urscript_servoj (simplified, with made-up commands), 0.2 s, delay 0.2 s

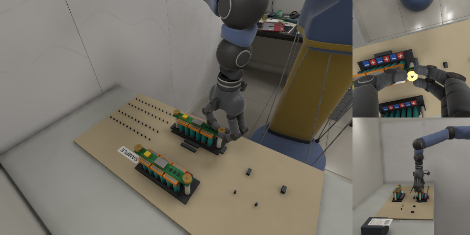R joints 98 54 -108 103 -78 2 74, 741 -386 96, 0 1 -100, 43 90 1, 11, tips 0 -19 159, 15 15 160, -15 15 160. Torso joints 702. Base. Camera 1147 -312 529, -64 -37 -67, -46 88 -5
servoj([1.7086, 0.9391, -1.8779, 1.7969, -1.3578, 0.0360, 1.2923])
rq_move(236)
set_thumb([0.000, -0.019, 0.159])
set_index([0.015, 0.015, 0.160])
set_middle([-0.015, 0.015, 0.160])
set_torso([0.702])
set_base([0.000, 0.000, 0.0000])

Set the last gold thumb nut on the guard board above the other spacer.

servoj([1.6808, 0.9424, -1.8376, 1.7997, -1.3817, 0.0183, 2.0717])
rq_move(255)
set_thumb([0.000, -0.015, 0.157])
set_index([0.015, 0.011, 0.158])
set_middle([-0.015, 0.009, 0.157])
set_base([0.000, 0.000, -0.0003])
